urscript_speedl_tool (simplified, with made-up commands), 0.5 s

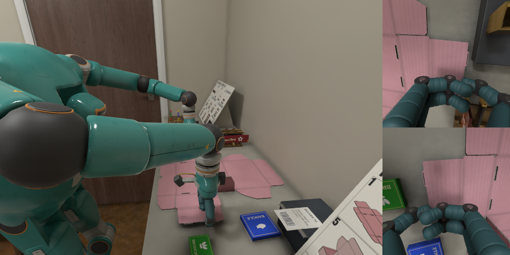R 33 405 442, -1 99 13, -8 -13 99, 0, tips 0 -34 130, 12 -22 97, -12 -22 97. L -12 407 855, 1 99 -14, -8 14 99, 0, tips 0 34 130, 12 21 97, -12 21 97. Base. Camera 425, -1 33 94, 100 2 0

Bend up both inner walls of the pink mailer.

right: speedl(in_tool([-0.001, 0.019, -0.036, -0.35, 0.01, -0.01]), a=5)
right: rq_move(255)
right: set_thumb([0.000, 0.000, 0.000])
right: set_index([0.000, 0.000, 0.000])
right: set_middle([0.000, 0.000, 0.000])
left: speedl(in_tool([0.000, -0.018, -0.036, 0.34, -0.01, 0.01]), a=5)
left: rq_move(255)
left: set_thumb([0.000, 0.000, 0.000])
left: set_index([0.000, 0.000, 0.000])
left: set_middle([0.000, 0.000, 0.000])
set_base([0.000, 0.000, 0.000])
